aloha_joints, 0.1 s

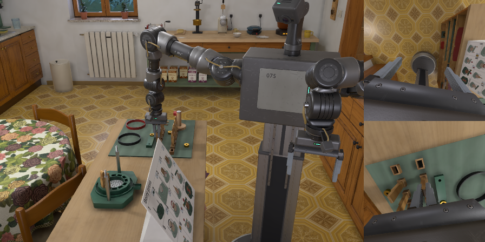R joints 35 115 -134 109 5 1 58, -58 -639 92, 0 1 -100, 26 -97 -1, 8. L joints 118 12 -105 90 -81 27 166, 538 107 380, 0 0 -100, 0 -100 0, 110. Torso joints 844. Base. Camera 1434 46 932, -85 -31 -42, -33 94 -2
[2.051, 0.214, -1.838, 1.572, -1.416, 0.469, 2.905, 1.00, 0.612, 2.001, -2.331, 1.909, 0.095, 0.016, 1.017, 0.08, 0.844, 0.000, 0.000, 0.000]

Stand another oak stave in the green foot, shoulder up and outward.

[2.051, 0.214, -1.838, 1.572, -1.416, 0.469, 2.905, 1.00, 0.608, 2.006, -2.326, 1.912, 0.093, 0.017, 1.016, 0.00, 0.844, 0.000, 0.000, 0.000]
